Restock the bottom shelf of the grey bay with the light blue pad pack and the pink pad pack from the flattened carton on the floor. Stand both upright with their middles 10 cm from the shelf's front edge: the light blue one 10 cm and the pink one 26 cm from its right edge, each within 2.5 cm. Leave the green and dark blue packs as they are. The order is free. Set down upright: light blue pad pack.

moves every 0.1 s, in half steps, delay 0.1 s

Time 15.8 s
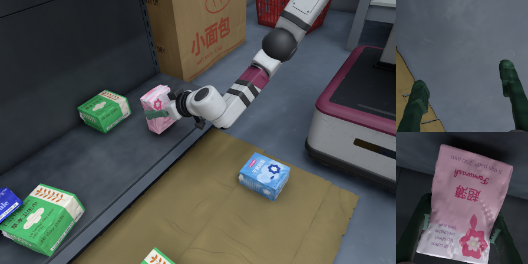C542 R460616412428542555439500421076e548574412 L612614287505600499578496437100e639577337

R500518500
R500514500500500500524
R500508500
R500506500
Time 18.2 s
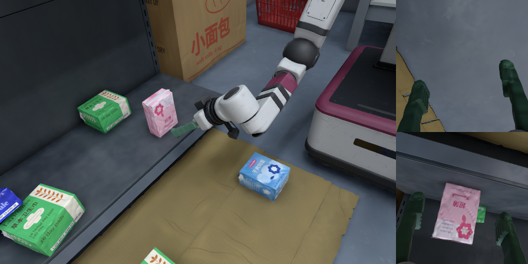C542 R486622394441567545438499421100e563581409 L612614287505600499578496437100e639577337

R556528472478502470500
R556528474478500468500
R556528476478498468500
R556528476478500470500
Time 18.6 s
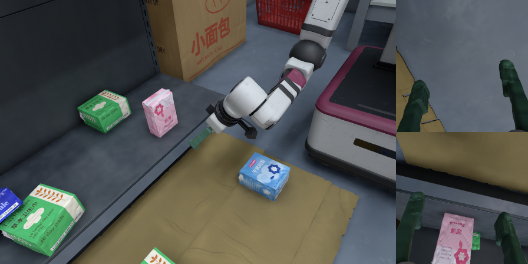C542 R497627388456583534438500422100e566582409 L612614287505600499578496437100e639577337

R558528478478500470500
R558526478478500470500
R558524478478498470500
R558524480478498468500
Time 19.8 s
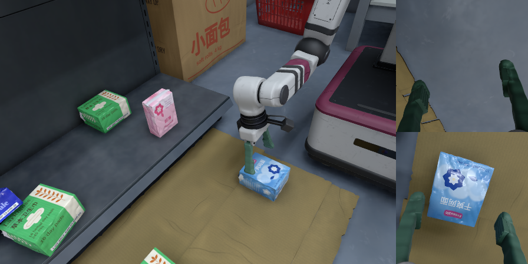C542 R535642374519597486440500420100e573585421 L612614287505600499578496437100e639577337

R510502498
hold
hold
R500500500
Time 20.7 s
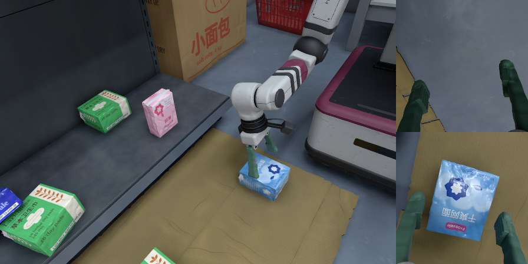C542 R536647375522596484440500420100e572584422 L612614287505600499578496437100e639577337

R498536502
R500534500
R500530500
R500524500500500500480
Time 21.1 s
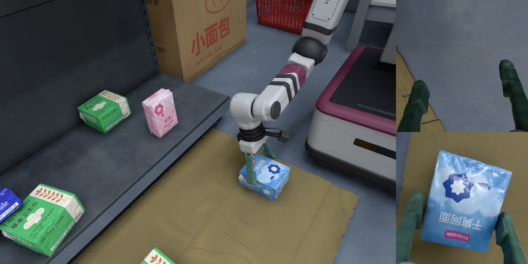C542 R536655375522596484440500420100e571584420 L612614287505600499578496437100e639577337

R500514500
R500506500
hold
hold
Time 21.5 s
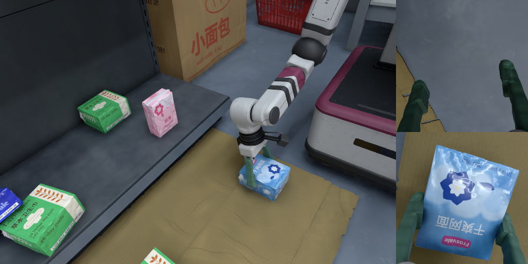C542 R536657375522596484440500420092e570584419 L612614287505600499578496437100e639577337

hold
hold
hold
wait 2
R502482500
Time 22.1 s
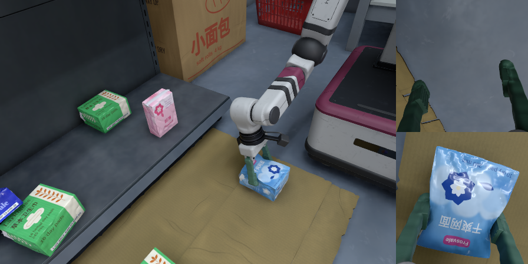C542 R536657375522596484440500420081e570584419 L612614287505600499578496437100e639577337

R500458502500500502500
R494434506502500506500
R486418512508500510500
R474422526514500518500
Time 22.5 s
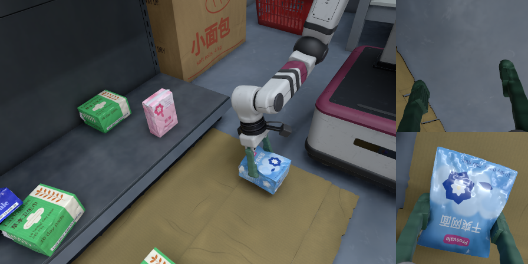C542 R535644377518597486440500420081e572585423 L612614287505600499578496437100e639577337

R462434538518500526500
R456446544522500530500
R454452546522502530500
R454456550522502530500
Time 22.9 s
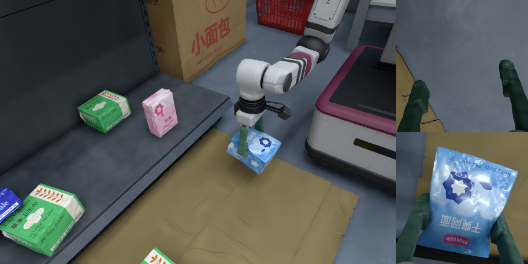C542 R527633385500600499440499420081e574585424 L612614287505600499578496437100e639577337

R452456552524502532500
R454458554524502532500
R454458556524502530500
R454460558524502530500
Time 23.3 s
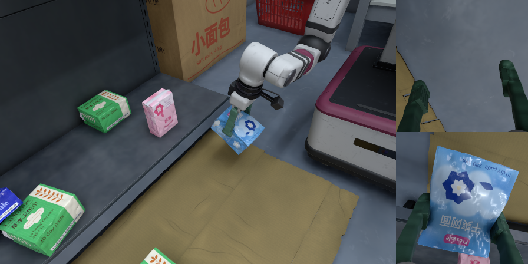C542 R516622398475595518438499421081e575585426 L612614287505600499578496437100e639577337

R454462556524502532500
R454462556524502532500
R456464558524502530500
R458468558524502530500
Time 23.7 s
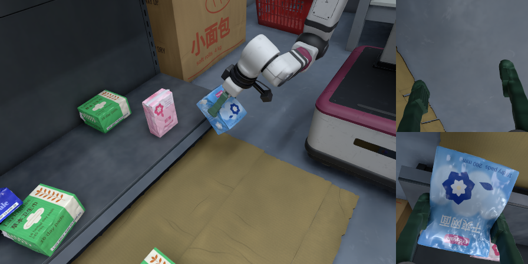C542 R506614411455582535437499422081e574584430 L612614287505600499578496437100e639577337

R460474558524500530500
R460478558524500530500
R460480556522500530500
R460486556522500532500
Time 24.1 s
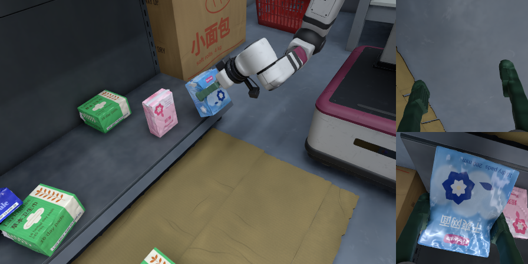C542 R499609422441566547437499422081e575584435 L612614287505600499578496437100e639577337

R462492558524498532500
R464500558524498530500
R466508554522498528500
R470522546518498524500
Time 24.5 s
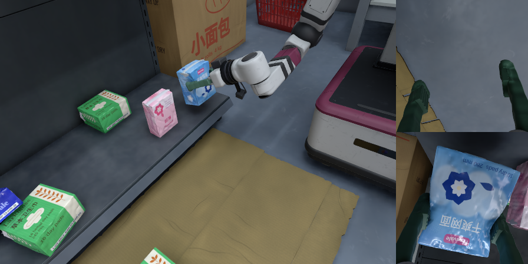C542 R490609436427538557438499421081e575581444 L612614287505600499578496437100e639577337

R478534536514498518500
R488536522508500510500
R494530508504500504500
R498518502
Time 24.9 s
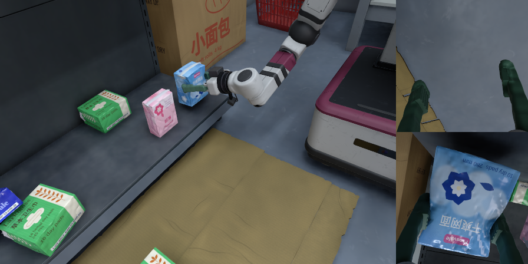C542 R486616442424527559439500421081e573581444 L612614287505600499578496437100e639577337

hold
hold
hold
R502508500
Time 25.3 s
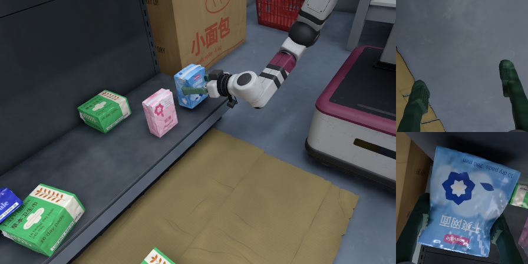C542 R486617442424527559439500421081e573581443 L612614287505600499578496437100e639577337

R502516500
R500516500
R500514500500500500519
R500510500
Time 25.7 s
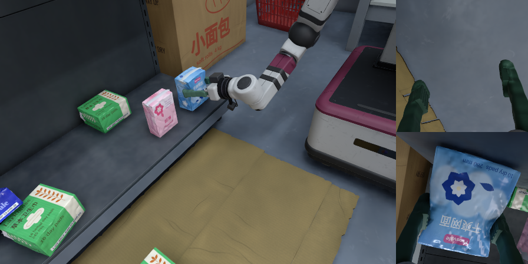C542 R487620442424527559439500421081e573582442 L612614287505600499578496437100e639577337

R500506500
hold
hold
hold
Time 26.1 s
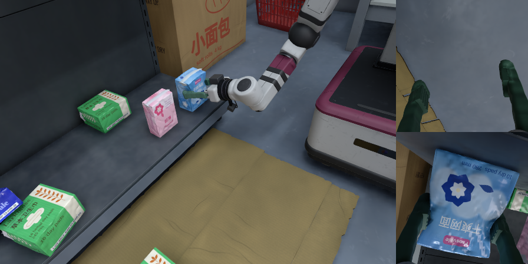C542 R487621442424527559439500421081e573582442 L612614287505600499578496437100e639577337

hold
hold
hold
hold
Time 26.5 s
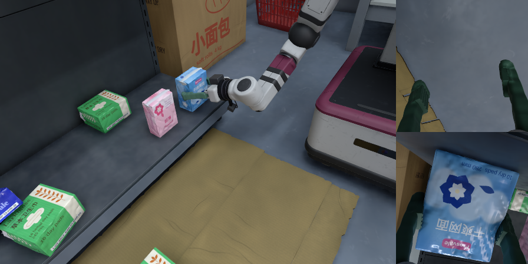C542 R487621442424527559439500421100e573582442 L612614287505600499578496437100e639577337

hold
hold
R514494490
R530488478
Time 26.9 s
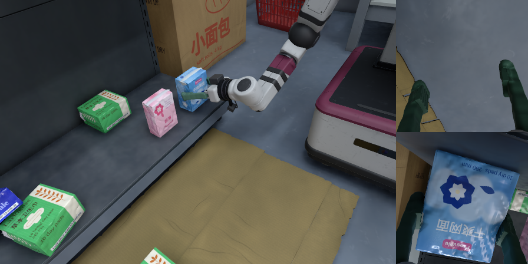C542 R488620441424527559439500421100e574582441 L612614287505600499578496437100e639577337

R542476468
R548462462
R550440464
R546422466
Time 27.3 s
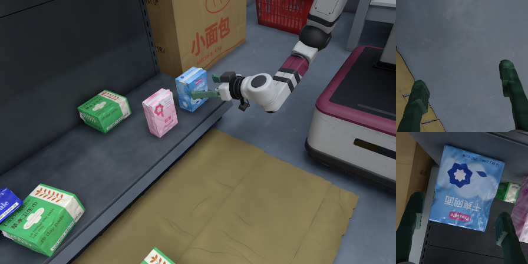C542 R496614434424528559439500421100e580583440 L612614287505600499578495437100e639577337

R542424470
R534436474
R524452482
R516468488
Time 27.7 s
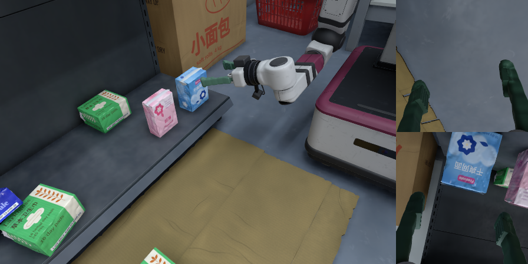C542 R505599428424528559439500421100e589584437 L612614287505600499578496437100e639577337

R508484494
hold
hold
hold
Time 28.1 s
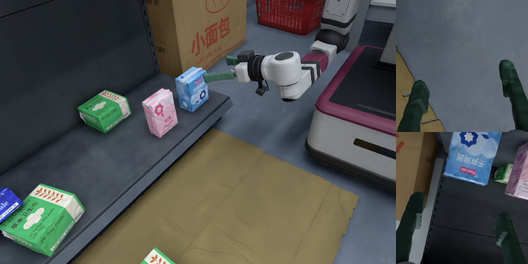C542 R506596427424528559439500421100e591584436 L612614287505600499578496437100e639577337

hold
hold
hold
hold
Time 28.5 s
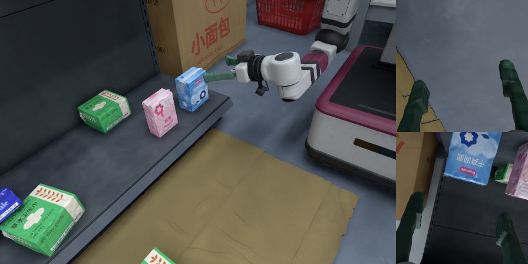C542 R506596427424527559439500421100e591584436 L612614287505600499578496437100e639577337

hold
hold
hold
hold
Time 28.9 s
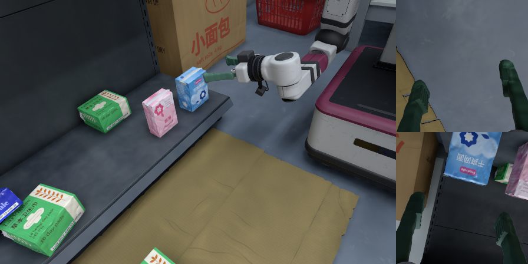C542 R506596427424527559439500421100e591584435 L612614287505600499578496437100e639577337

done
